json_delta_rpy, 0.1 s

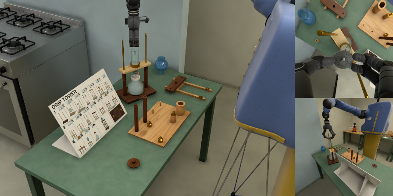R 857 -276 347, -1 -1 -100, -46 89 -1, 42, tips 0 -35 159, 15 30 160, -15 30 160. Base. Camera 11 1191 1136, 38 -73 -57, -89 -46 0

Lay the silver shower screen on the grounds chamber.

{"arm": {"position": {"x": -0.4, "y": 0.3, "z": -2.1}, "grip": 0.18}}
